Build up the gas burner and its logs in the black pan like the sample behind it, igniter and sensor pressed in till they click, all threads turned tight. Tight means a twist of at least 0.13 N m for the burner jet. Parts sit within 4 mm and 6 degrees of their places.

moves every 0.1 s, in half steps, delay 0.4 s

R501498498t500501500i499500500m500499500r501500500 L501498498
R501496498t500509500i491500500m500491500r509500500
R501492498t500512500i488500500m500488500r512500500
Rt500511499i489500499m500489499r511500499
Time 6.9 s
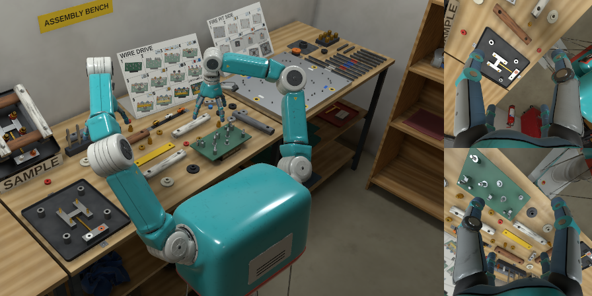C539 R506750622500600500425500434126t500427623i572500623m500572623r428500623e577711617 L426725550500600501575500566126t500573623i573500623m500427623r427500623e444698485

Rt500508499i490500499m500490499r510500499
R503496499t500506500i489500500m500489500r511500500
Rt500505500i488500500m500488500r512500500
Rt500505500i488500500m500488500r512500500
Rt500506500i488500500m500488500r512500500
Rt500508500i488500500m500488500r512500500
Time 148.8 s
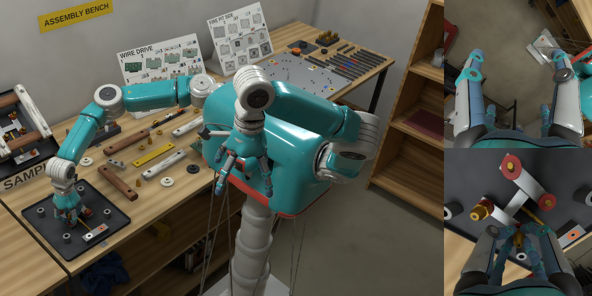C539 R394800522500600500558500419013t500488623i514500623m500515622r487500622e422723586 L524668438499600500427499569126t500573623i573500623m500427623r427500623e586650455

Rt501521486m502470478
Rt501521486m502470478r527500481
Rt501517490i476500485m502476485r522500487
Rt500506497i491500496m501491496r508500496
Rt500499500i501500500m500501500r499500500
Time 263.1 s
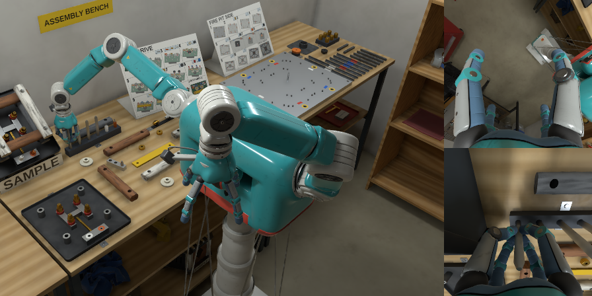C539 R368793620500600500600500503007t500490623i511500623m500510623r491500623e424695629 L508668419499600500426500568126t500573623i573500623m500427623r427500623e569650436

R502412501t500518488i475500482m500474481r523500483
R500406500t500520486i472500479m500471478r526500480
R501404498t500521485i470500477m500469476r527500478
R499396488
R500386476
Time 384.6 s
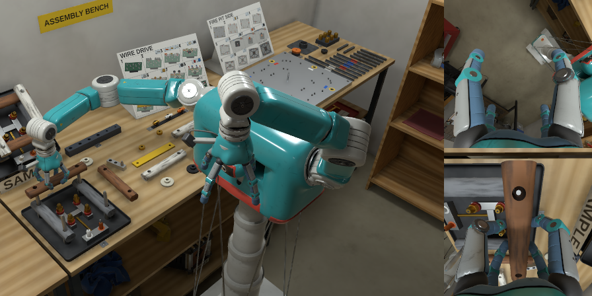C539 R377780545501600500496500600047t500471622i532500623m500532622r471500622e415726606 L517668432499600500427499569126t500573623i573500623m500427623r427500623e579650449

R502512501i468501485m503469485r529501485
R502506501i468501485m503469485r529501486
Ri468501485m503469485r529501486
Ri468501485m503469485r529501486
Ri468501485m504469485r529501486
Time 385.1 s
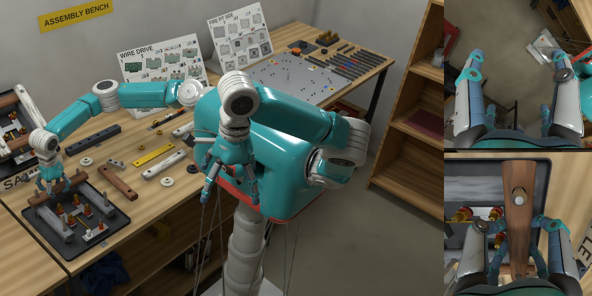C539 R377790545501600500496500600047t500471622i532500623m500532622r471500622e416730605 L517668432499600500427500569126t500573623i573500623m500427623r427500623e579650449

Ri468501485m504469485r529501486
R501498503t500511496i482501494m502483494r516501494
Rt500499500i499500500m500499500r501500500
Rt500499500i501500500m500501500r499500500
Rt500498500i502500500m500502500r498500500
Rt500497500i503500500m500503500r497500500
Rt500493500i506500500m500506500r493500500
Rt500492500i506500500m500507500r492500500
Rt500495500i503500500m500504500r494500500
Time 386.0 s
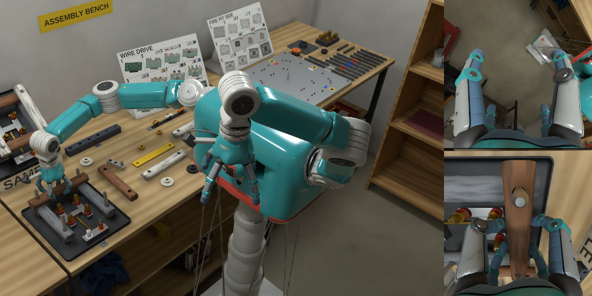C539 R377792545501600500496500600053t500469623i534500623m500535623r469500623e416731605 L517668432499600500427499569126t500573623i573500623m500427623r427500623e579650449

Rm500500501r497500500
Ri499500500
R502488501
R502470501m500499500
R502444501500502500500
R507422505500506500500
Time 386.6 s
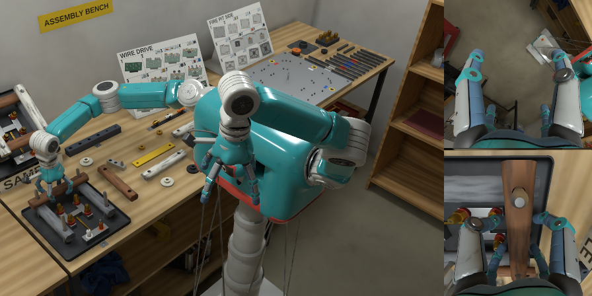C539 R377792545501600500496500600066t500461623i540500623m500540623r461500623e416731605 L517668432499600500427499569126t500573623i573500623m500427623r427500623e579650449

R519412517500520500500
R542412534500542500500
R560426548500562500500
R570450559500574500500
R575472563500580500500
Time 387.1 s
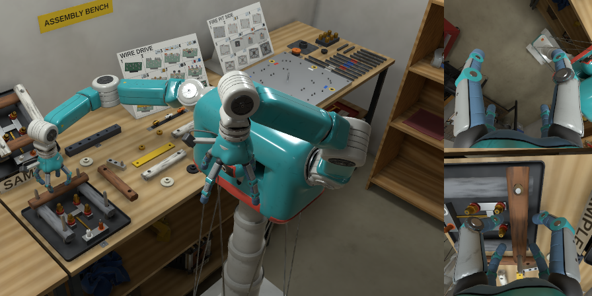C539 R378778545501600500501500600065t500461623i539500623m500539623r461500623e415726607 L517668432499600500427499569126t500573623i573500623m500427623r427500623e579650449

R574486561500580500500
R574496561500580500500
R576504562500582500500
R576518562500582500500
R572536560501578498500
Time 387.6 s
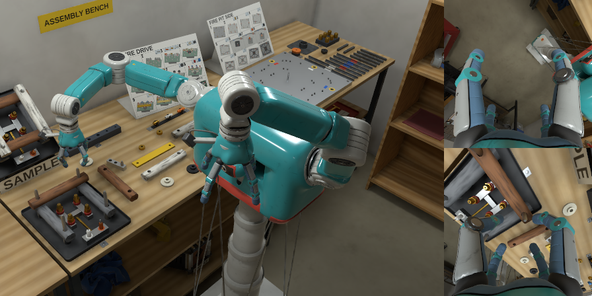C539 R395765560500600499560501580065t500461623i539500623m500539623r461500623e421712626 L517668432499600500427500569126t500573623i573500623m500427623r427500623e579650449

R561552551501566498500
R544564535500548500500
R526562520500528500500
R510550511500512500500
R503530503
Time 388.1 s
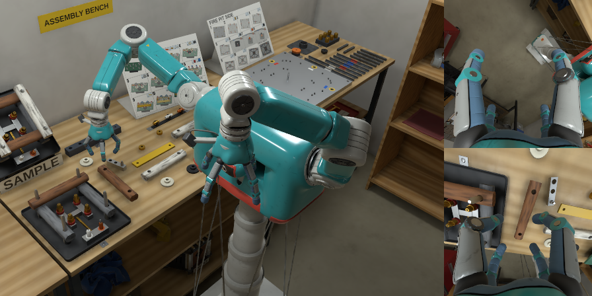C539 R415771576500600500598500518065t500461623i539500623m500539623r461500623e434693641 L517668432499600500427499569126t500573623i573500623m500427623r427500623e579650449

R502512501
hold
hold
hold
hold
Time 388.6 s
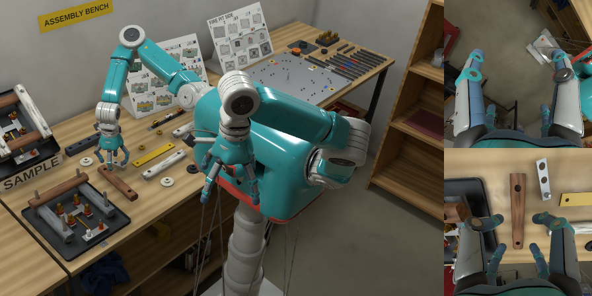C539 R420784580500600500600500499065t500461623i539500623m500539623r461500623e435694641 L517668432499600500427500569126t500573623i573500623m500427623r427500623e579650449

hold
R498498499
hold
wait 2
R502516501
R502538501
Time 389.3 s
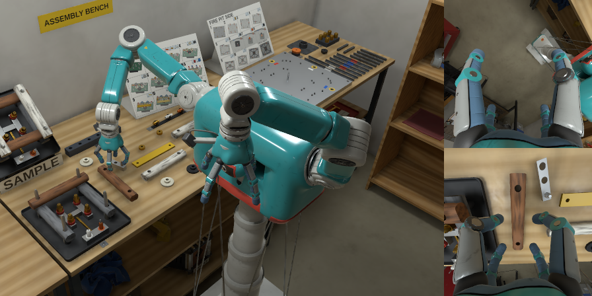C539 R420784580500600500600500499065t500461623i539500623m500539623r461500623e434694641 L517668432499600500427499569126t500573623i573500623m500427623r427500623e579650449

R501560503
R499572502
R502566501
R502552501
R502536501
R501524503
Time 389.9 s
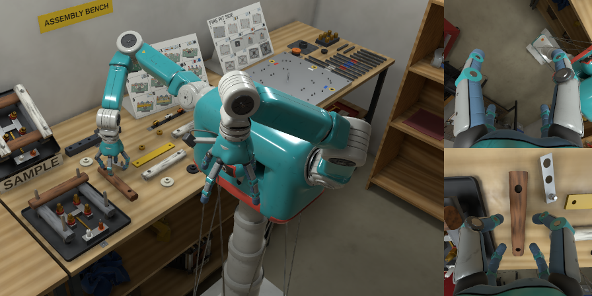C539 R420792580500600500600500499065t500461623i539500623m500539623r461500623e432701641 L517668432499600500427499569126t500573623i573500623m500427623r427500623e579650449

R501512503
hold
hold
hold
Rt500504500i495500500m500495500r505500500
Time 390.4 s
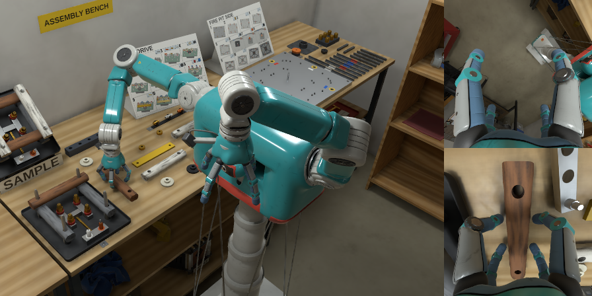C539 R420806580500600500600500499065t500461623i539500623m500539623r461500623e429713640 L517668432499600500427499569126t500573623i573500623m500427623r427500623e579650449

hold
Rt500505500i495500500m500495500
Rt500504500i495500500m500494500r505500500
Rt500504500i495500500m500494500
Rt500499500i495500500m500494500r499500500
Rt500505499i493500498m500492498r507500499
Rt500514495i481500493m500480492r520500493
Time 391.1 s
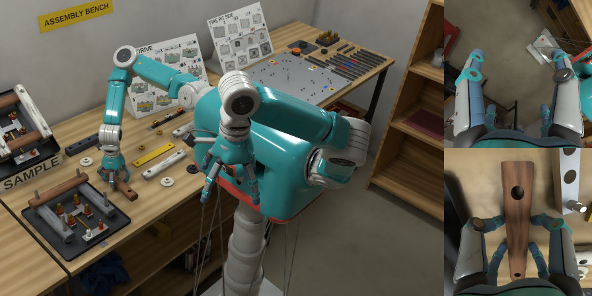C539 R420807580500600500600500499057t500465623i535500623m500535623r465500623e429713640 L517668432499600500427499569126t500573623i573500623m500427623r427500623e579650449

Rt500523491i471500486m500470485r532500486
Rt500523491i470500485m500469484r532500485
R500484500i471500486
R500464500m500470485
R501440498
R503420499
R499402493500496500500
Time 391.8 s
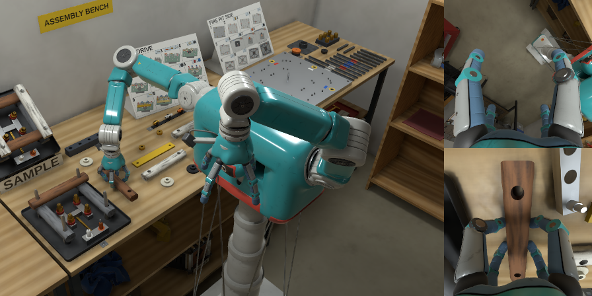C539 R420807580500600500600500499048t500469622i530500622m500529623r468500622e429714640 L517668432499600500427500569126t500573623i573500623m500427623r427500623e579650449

R496388483500488500500
R492388464500474500500
R485398439501456498500
R480420417499438497500e455558463
R477442398498424499500e437584431
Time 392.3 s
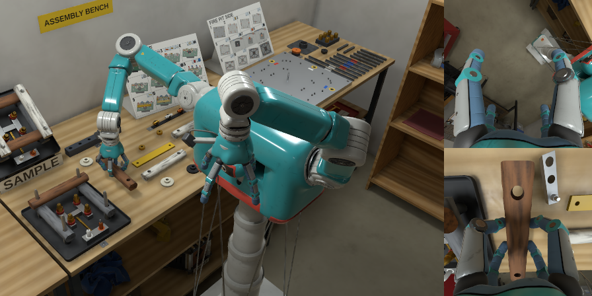C539 R420790580500600500600500500047t500469622i530500622m500529623r469500622e432700641 L517668432499600500427500569126t500573623i573500623m500427623r427500623e579650449

R476464387500416500500e432592407
R474482384500414500500e441580387
R474492384498414499500
R476498387498414499500
R478500396499420502500
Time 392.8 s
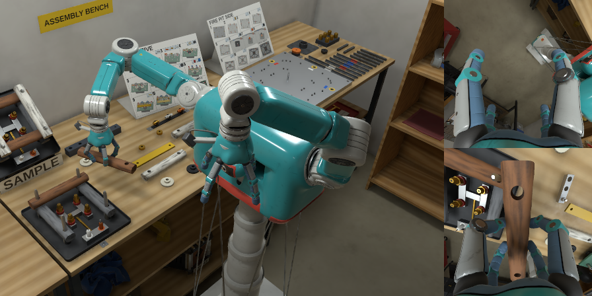C539 R415766561500600500588500547047t500469622i530500622m500529623r469500622e425706633 L517668432499600500427500569126t500573623i573500623m500427623r427500623e579650449

R481502409499430502500
R485504430497446501500
R490506452498462499500
R495504476500478500500
hold
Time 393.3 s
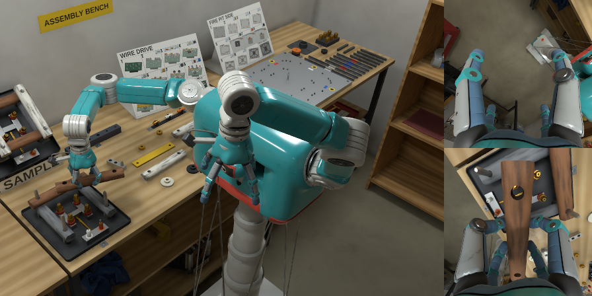C539 R408764529500600500527500596047t500469622i530500622m500529622r469500622e414722601 L517668432499600500427500569126t500573623i573500623m500427623r427500623e578651449

R502496501i471499487m499470486r531499486
Ri471499487m499470486r531499486
Ri471499487m499470486r531499486
Ri471499487m499470486r531499486
R502494501i471499487m499470486r531499486
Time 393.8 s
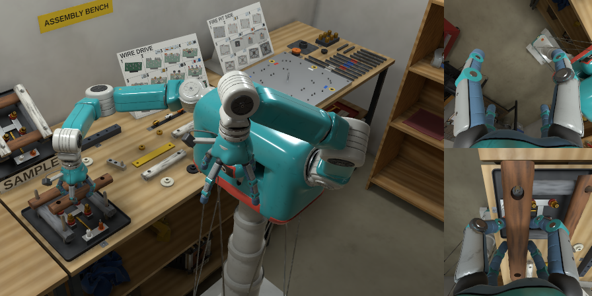C539 R405766517500600500496500600047t500469622i530500622m500529622r469500622e413724589 L517668432499600500427500569126t500573623i573500623m500427623r427500623e578651449

R504494502i471499487m499470486r531499486
Ri471499487m499470486r531499486
Ri471498487m499470486r531498486
Ri471498487m498470486r531498486
Ri471498487m498470486r531498486
R501498503i471498487m498470486r531498486
R503510503i471498487m498470486r531498486
R503522503i471498487m498470486r531498486
R503526503i471498486m498470485r531498485
R503526503i471498486m498470485r531498485
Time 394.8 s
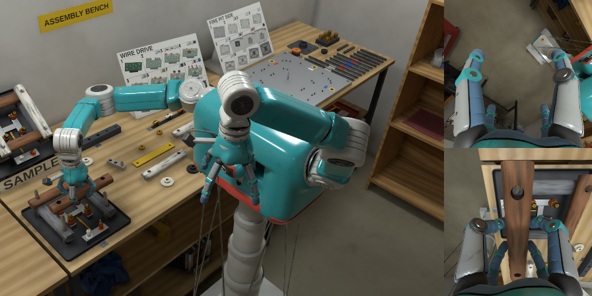C539 R406766518500600500496500600047t500469622i530500622m500529623r469500622e413724589 L517668432499600500427500569126t500573623i573500623m500427623r427500623e578651449

R501520503i471498487m498470486r531498486
R501516503i471498487m498470486r531498486
R502514501i471498487m498470486r531498486
R502512501i471498486m498470485r531498485
Ri471498486m498470485r531498485
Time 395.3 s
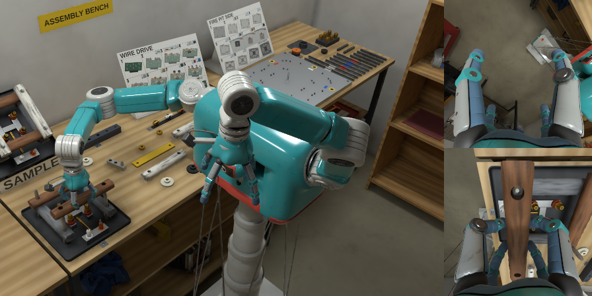C539 R406774518500600500496500600047t500469622i530500622m500529623r469500622e414727590 L517668432499600500427500569126t500573623i573500623m500427623r427500623e578651449

Ri472498487m498470486r531498486
Ri472498487m498470486r531498485
Ri471498487m498470486r531498485
R502498501i471498487m498470486r531498485
R502510501i471498487m498470486r531498485
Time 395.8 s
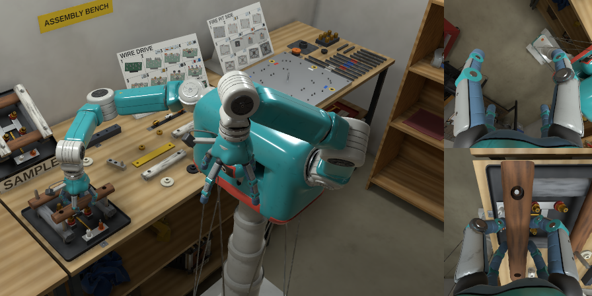C539 R406777518500600500497500600047t500469622i530500622m500529623r469500622e414729590 L517668432499600500427500569126t500573623i573500623m500427623r427500623e578651449

R502526501i472498487m498470486r531498485
R501538503i472498487m498470486r531498485
R504542502i472498487m498470486r531498485
R502534501i472497487m498470486r531498485
R502522501i472497487m497470486r531497485
R502514501i472497487m497470486r531497485
R502510501i472497487m497470486r531497485
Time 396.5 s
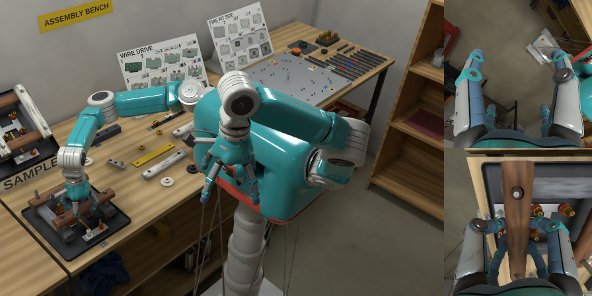C539 R406785518500600500497500600047t500469622i530500622m500529623r469500622e415732590 L517668432499600500427500569126t500573623i573500623m500427623r427500623e578651449

R501504503i472497487m497470486r531497485
Ri472497487m497470486r531497485
Ri472497487m497471486r531497485
Ri472497487m497471486r531497485
R502498501500498500500t500517494i478498491m498477490r524498490
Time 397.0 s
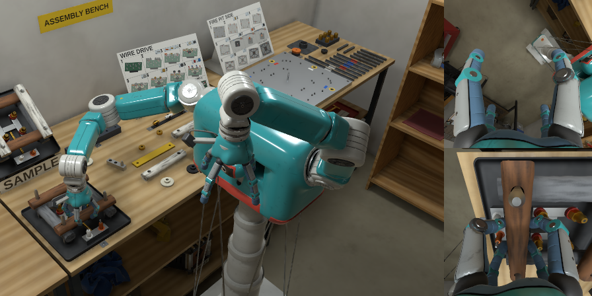C539 R406791518500600500497500600047t500469622i530500622m500529623r469500622e415735590 L517668432499600500427500569126t500573623i573500623m500427623r427500623e578651449

Rt500506499i492499498m499492498r509499498
R502498501500500500500t500499500i501500500m500501500r499500500
Rt500498500i502500500m500502500r498500500
Rt500497500i503500500m500502500r497500500
Rt500496500i503500500m500503500r497500500
Rt500494500i506500500m500507500r495500500
Ri506500500m500508500r495500500
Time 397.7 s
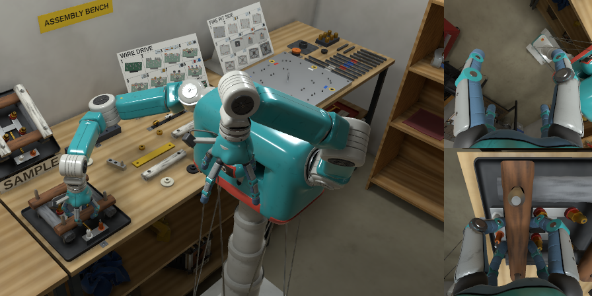C539 R406791518500600499496501600052t500466623i532500623m500532623r466500623e415735590 L517668432499600500427499569126t500573623i573500623m500427623r427500623e578651449

Rt500498500m500505500r497500500
Rm500502500
R502494501
R502478501
R501458503
R499434506
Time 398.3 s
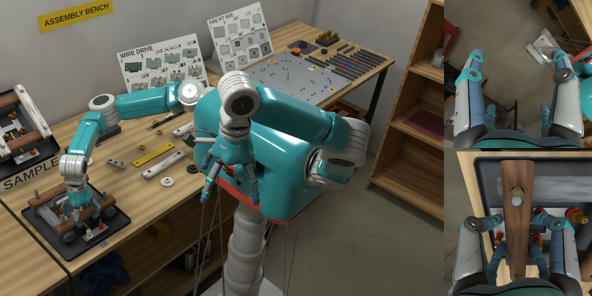C539 R406791518500600500496500600066t500460623i539500623m500540623r461500623e415736590 L517668432499600500427499569126t500573623i573500623m500427623r427500623e578651449

R499414517
R498412545
R496422575
R494442598
R493462611
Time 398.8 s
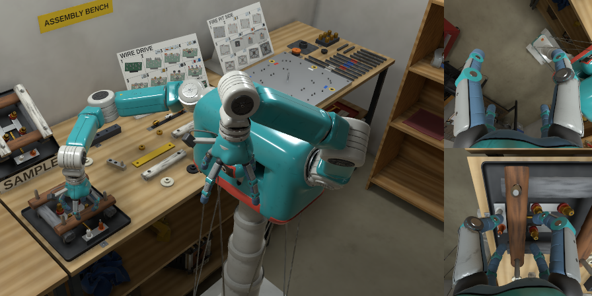C539 R406781519500600499496501600066t500461623i539500623m500540623r461500623e415732591 L517668432499600500427499569126t500573623i573500623m500427623r427500623e578651449

R492480612
R492488612500498500500
R492496617
R492506617
R491516614
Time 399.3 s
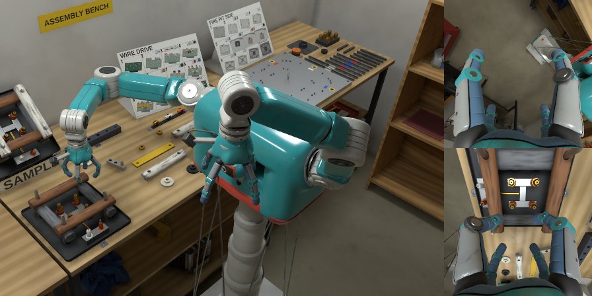C539 R404765543500600499496501600066t500461623i539500623m500540623r461500623e416719611 L517668432499600500427499569126t500573623i573500623m500427623r427500623e578651449

R492526608503498499500
R494544589
R496556568
R498552540
R499538517
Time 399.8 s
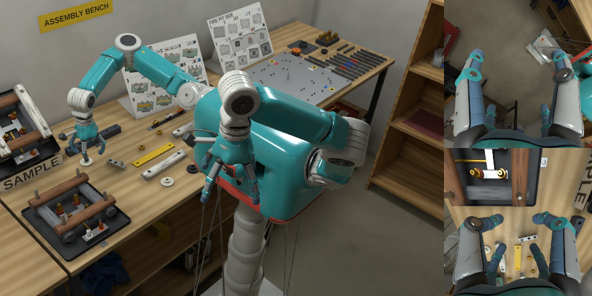C539 R401767574500600499495501600066t500461623i539500623m500540623r461500623e430700637 L517668432499600500427500569126t500573623i573500623m500427623r427500623e578651449

R500520504
hold
hold
hold
R501498498 L502496501 B497500499
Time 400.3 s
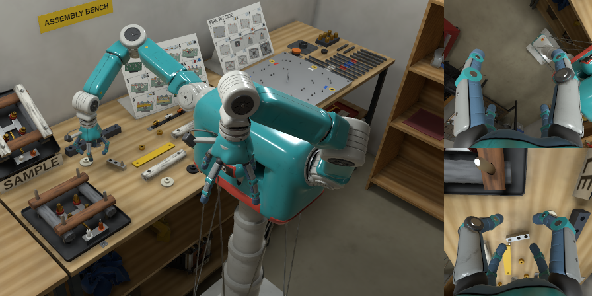C539 R401780587500600500494500600066t500461623i539500623m500540623r461500623e435693641 L517668432499600500427500569126t500573623i573500623m500427623r427500623e578651449

B488500499
B476500498
R506494507 B464500496
B454500495
B446500494
B442500494
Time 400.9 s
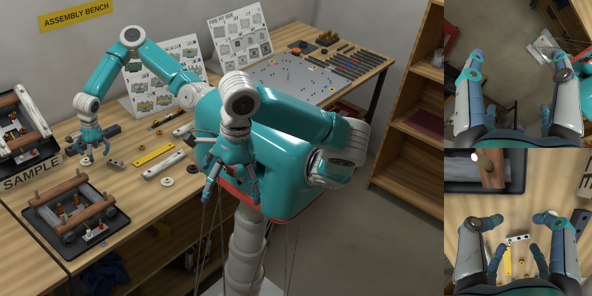C539 R402781587500600501494499600066t500461623i539500623m500540623r461500623e436694643 L518669433499600500427499569126t500573623i573500623m500427623r427500623e580651451

B438500493
B440500494
B445500494
B452500494
B461500494
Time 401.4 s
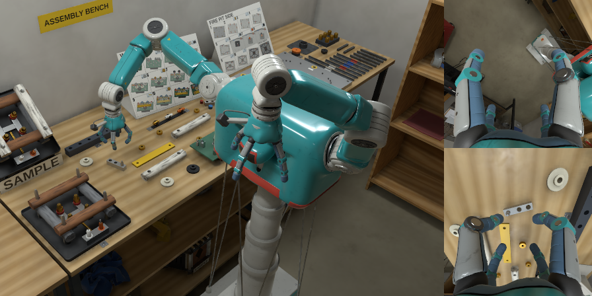C539 R421781608500600500495500600066t500461623i539500623m500540623r461500623e456694663 L535668453499600500428500569126t500573623i573500623m500427623r427500623e597651470

B472500495
B486500496
B492500498
B486501500
B474501502
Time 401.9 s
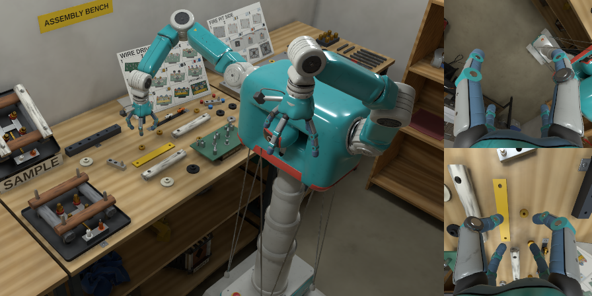C539 R441780631500600500497500600066t500461623i539500623m500540623r461500623e476694685 L554668474499600500429500570126t500573623i573500623m500427623r427500623e616651489

B463500505
B453500508
B446500508
B441500509
B439500509
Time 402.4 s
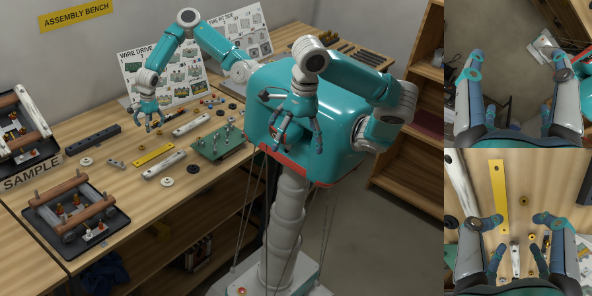C539 R447781638501600501497499600066t500461623i539500623m500540623r461500623e484694693 L558669479500600500429500571126t500573623i573500623m500427623r427500623e622651496

B441500509
B445500508
B452500507
B463500507
B475500506
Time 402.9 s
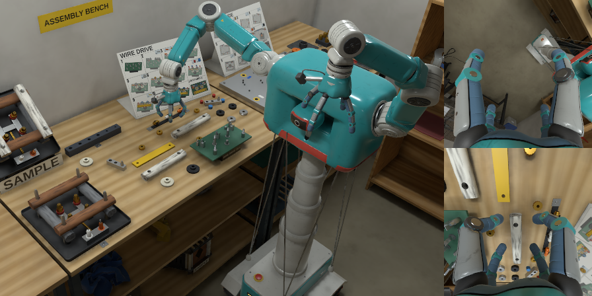C539 R469781658500600500496500600066t500461623i539500623m500540623r461500623e504694712 L583668502499600500428499569126t500573623i573500623m500427623r427500623e645651518

B488500504
hold
L492502492
hold
hold
